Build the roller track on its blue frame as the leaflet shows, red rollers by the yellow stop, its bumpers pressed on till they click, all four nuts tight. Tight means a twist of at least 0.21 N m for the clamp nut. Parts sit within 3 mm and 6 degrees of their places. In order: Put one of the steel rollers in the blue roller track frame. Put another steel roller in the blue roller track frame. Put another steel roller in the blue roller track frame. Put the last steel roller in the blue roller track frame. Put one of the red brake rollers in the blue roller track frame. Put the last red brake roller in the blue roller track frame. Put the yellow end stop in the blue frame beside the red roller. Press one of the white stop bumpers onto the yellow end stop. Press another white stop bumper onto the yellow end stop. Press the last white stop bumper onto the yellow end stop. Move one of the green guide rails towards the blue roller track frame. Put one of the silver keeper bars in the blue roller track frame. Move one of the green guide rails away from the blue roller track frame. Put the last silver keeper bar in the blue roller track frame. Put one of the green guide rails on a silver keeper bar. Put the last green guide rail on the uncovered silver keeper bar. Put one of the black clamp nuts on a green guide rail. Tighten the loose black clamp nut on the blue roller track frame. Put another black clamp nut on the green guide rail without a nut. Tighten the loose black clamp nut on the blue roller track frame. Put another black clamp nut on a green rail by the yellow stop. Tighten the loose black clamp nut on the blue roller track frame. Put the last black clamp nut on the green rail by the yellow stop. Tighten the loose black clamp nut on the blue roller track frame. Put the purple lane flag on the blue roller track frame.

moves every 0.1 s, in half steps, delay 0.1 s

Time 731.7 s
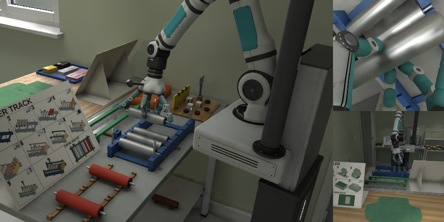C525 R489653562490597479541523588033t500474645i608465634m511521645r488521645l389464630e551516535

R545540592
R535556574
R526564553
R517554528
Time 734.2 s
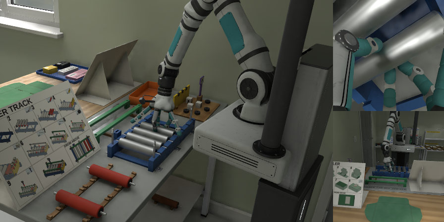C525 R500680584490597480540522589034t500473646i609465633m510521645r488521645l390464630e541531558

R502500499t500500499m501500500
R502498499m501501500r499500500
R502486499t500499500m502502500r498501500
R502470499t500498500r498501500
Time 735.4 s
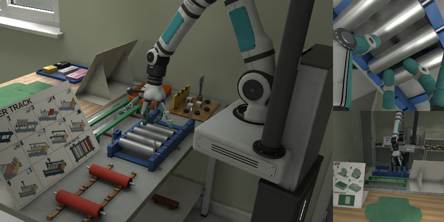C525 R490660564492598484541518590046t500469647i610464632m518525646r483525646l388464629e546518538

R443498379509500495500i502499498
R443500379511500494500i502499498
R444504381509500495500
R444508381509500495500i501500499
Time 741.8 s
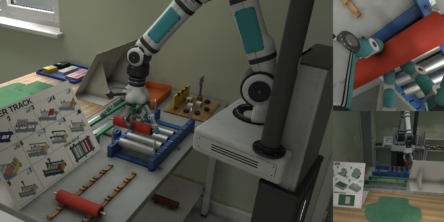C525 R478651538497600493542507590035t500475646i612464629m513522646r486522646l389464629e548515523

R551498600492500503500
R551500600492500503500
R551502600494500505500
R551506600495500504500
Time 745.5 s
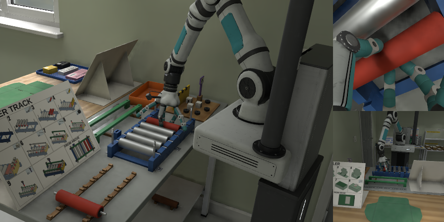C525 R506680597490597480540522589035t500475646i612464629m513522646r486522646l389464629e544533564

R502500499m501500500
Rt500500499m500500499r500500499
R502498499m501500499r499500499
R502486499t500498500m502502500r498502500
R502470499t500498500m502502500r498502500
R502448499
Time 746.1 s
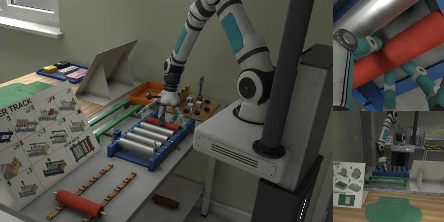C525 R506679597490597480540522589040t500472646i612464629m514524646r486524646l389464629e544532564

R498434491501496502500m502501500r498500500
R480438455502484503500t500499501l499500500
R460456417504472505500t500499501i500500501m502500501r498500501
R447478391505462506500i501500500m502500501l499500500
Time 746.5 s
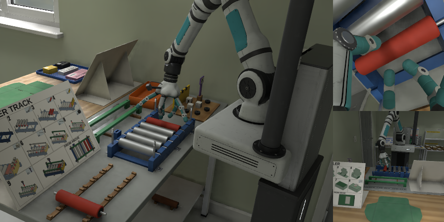C525 R505668595490598481538522590044t500470646i612464629m516526646r483525646l389464629e548525555

R444492384506454508500t500499500i500500501
R444498381509444508500i500499500
R444498381510434510500
R445498385510422510500
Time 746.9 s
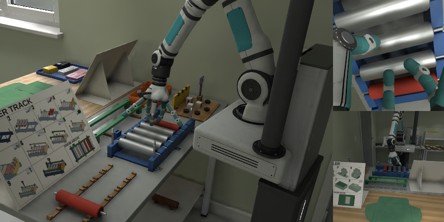C525 R492664569491598483502517598047t500469647i613463629m518526647r482526647l387464629e545520542

R449498390510414510500i501500499
R452498398509412511500
R456498405509412511500
R458498411510412510500
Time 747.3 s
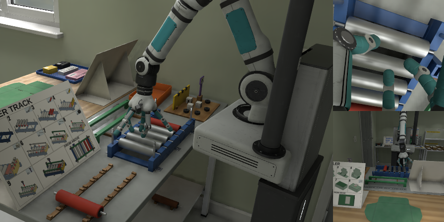C525 R481664545494599487444508583047t500469647i612463630m518526647r482526647l387464629e540519531

R459498413509412508500
R460498414508412507500
R460498414508412507500
R458498411509412505500
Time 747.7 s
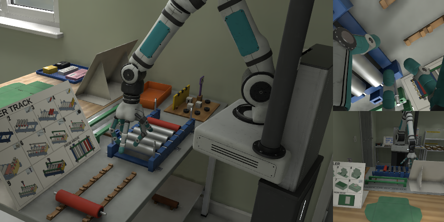C525 R472664526496600491405499531047t500469647i612464630m518526647r482526647l387464629e536520522

R457498407508412504500
R455498401507412502500
R451498393506414501500
R446500387506420501500
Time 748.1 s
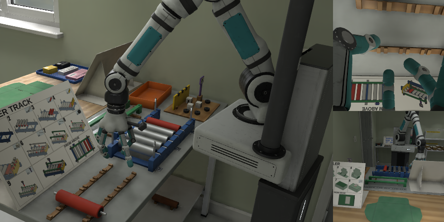C525 R463664505498600496406497465047t500469647i612464630m518526647r482526647l387464629e530524512

R444502384504428502500
R446508382503440500500
R449518387502452499500
R457534407500464500500
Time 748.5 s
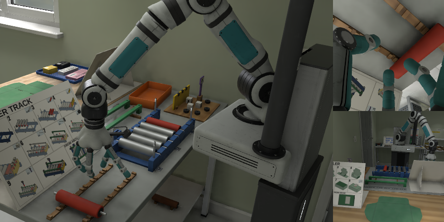C525 R451665480500600499438499422047t500469647i612464630m518526647r482526647l387464629e522531500

R468544431500474500500
R483542462501482502500
R495532484500490503500
R500514497
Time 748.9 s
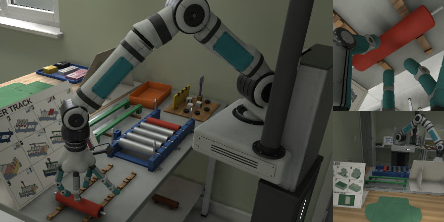C525 R444673465501600501455501411047t500469647i612464630m518526647r482526647l387464629e514542490

R503502500498500501500
hold
hold
R501498502
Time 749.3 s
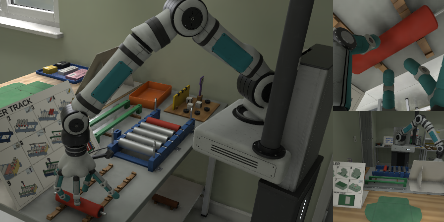C525 R444676464500600500458500409047t500469647i612464630m518526647r482526647l387464629e513543490

hold
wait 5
R504498502
hold
hold
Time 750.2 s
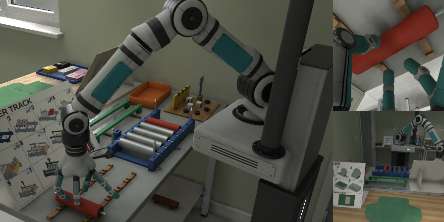C525 R444676464500600500458500409047t500469647i612464630m518526647r482526647l387464629e513543490

hold
R503506500t500498500m501501500r499501500
R503514500
R503524500
R500528500
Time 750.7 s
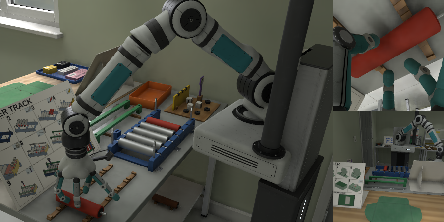C525 R444679464500600500458500409050t500467647i612464630m519527647r481526647l387464629e513544490

R500526500
R503518500
R504508502
hold
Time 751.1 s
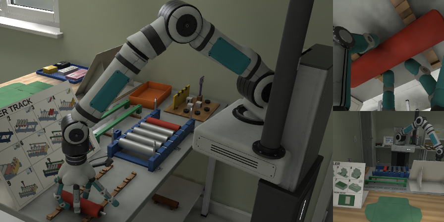C525 R444684464500600500458500409050t500467647i612464630m519527647r481527647l387464629e510547489

R503498500
hold
Rt500502500i501500499m499498500r501498500
Rt500505500m497495500r503495500
Rt500505500
Rt500505500m497495500r503495500
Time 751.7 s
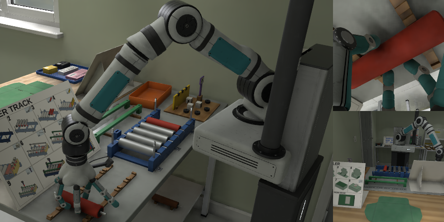C525 R444684464500600500458500409044t500470647i611464631m518524647r482524647l387464629e510548489

Rt500505500m496495500r504495500
Rt500501499m499499499r501498499
Rt500513494i501500499m493490494r507490494l503501503
Rt500525486i498501502m487482488r513482488l506501505
Rt500532479i495502504m483477483r517476482
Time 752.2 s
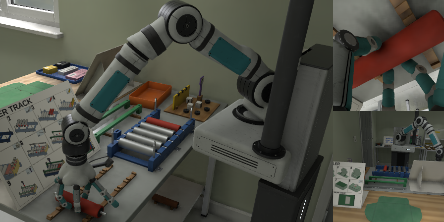C525 R444684464500600500458500409038t500472647i610464632m516522647r484522647l387464629e510548489

Rt500531480i493502505m485478484r516477484l506502505
Ri493502505m485477484l506502505
Ri494502504m486477485r515476484l506502505
Ri494502504l506502504
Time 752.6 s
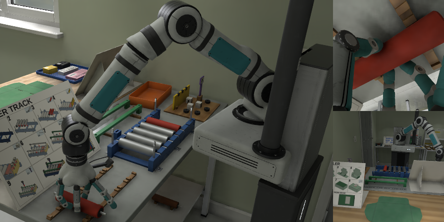C525 R444684464500600500458500409035t500474646i603467637m513521646r486521646l394466635e510548489

Ri493502504r514476484l506502504
Ri493502504m487476485l506502504
Ri493502504l507502504
Ri494502503
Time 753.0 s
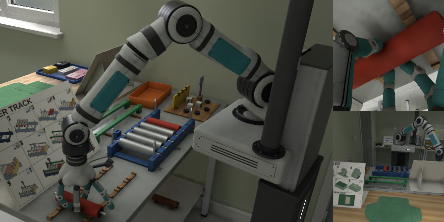C525 R444684464500600500458500409035t500474646i597469641m514521646r486521646l401468640e510548489

hold
Ri497501501l503501502
hold
hold
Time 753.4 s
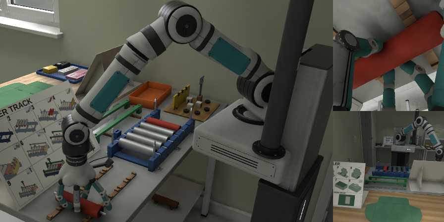C525 R444684464500600500458500409035t500474646i590471645m514521646r486521646l407470644e510548489

Ri514496492m487476485r513475484l492497494
Ri516495490l491497493
Ri515495490l490497493
Ri512496491l488496491
Ri509497493l488496490
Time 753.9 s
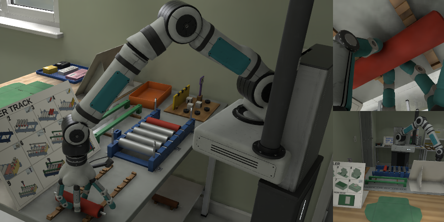C525 R444684464500600500458500409035t500474646i603467637m514521646r486521646l401467639e510548489

hold
hold
hold
hold
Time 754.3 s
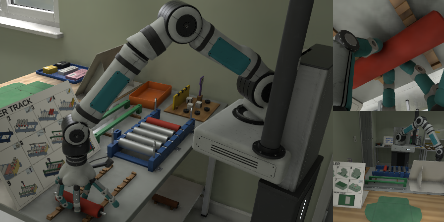C525 R444684464500600500458500409035t500474646i612464630m514521646r486521646l390464630e510548489

R503484500
R503470500
R503454500
R502444503
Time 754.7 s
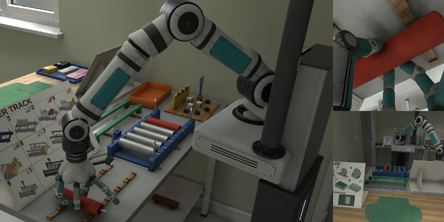C525 R444682464500600500458500409035t500474646i612464630m514521646r486521646l390464630e511546489

R508436514500508500500
R518432532500516500500
R530440558498522501500
R540452580497526500500
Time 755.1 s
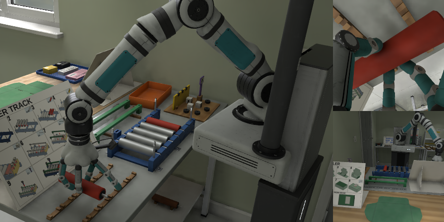C525 R445669467500600500453500412034t500474646i612464630m514521646r486521646l390464630e517538493

R547468592497532500500
R548480597497538500500
R548490597497544500500
R548494597497550500500
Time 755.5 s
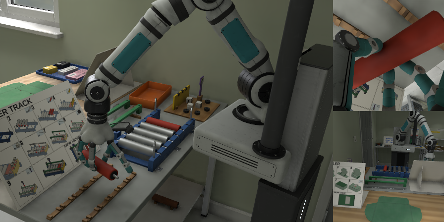C525 R455662489499600497430497428034t500474646i612464630m513521646r486520646l390464630e526528503

R549496594497554500500
R546496591497558500500
R544496585496560498500
R542496579496560498500
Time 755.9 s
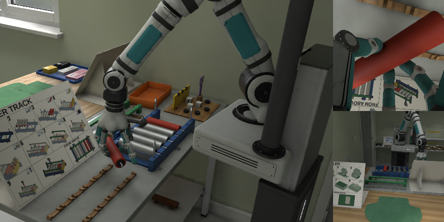C525 R464662509498600495407496463034t500474646i612464630m513521646r486520646l390464630e532522513

R538498574496560498500
R536498571495560497500
R536496568495560497500
R535496567495560497500
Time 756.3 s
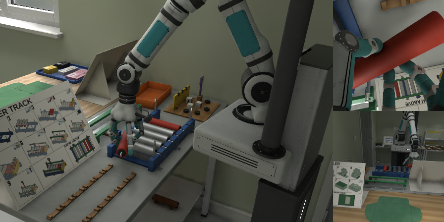C525 R472662525497600492400497507034t500474646i612464630m513521646r486520646l390464630e536520520

R535498567495560497500
R534496565495560497500
R534496565493560495500
R535498567493560495500
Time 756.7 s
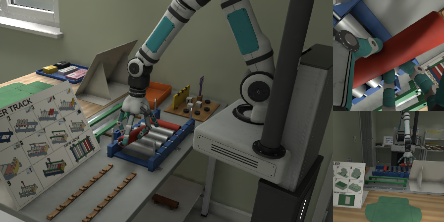C525 R478662539495599489414501550034t500474646i612464630m513521646r486520646l390464630e540519526

R536498568493560495500
R536496568492560493500
R537496570492558493500
R537498573492558493500
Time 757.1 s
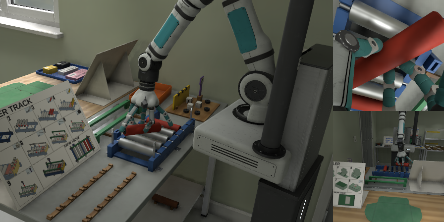C525 R484662552494599486440508580034t500474646i612464630m513521645r486520646l390464630e543518533

R539498579494560492500
R543498583494560492500
R546498591494558492500
R550498596491554492500
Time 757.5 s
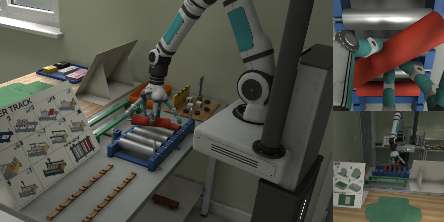C525 R493662571492598483486516598034t500474646i612464630m513521645r486520646l390464630e546519541

R550496598492548493500
R548498597495542494500
R550502596497536492500
R549508594495532494500
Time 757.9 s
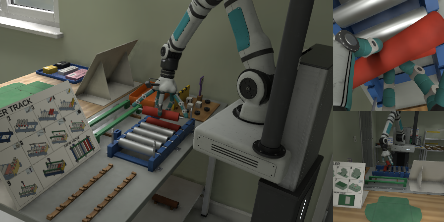C525 R503662592491598480521521595034t500474646i612464630m513521645r487520646l390464630e549522551

R541522585496526495500
R533532568499520496500
R521532540500512497500
R511526517500508497500
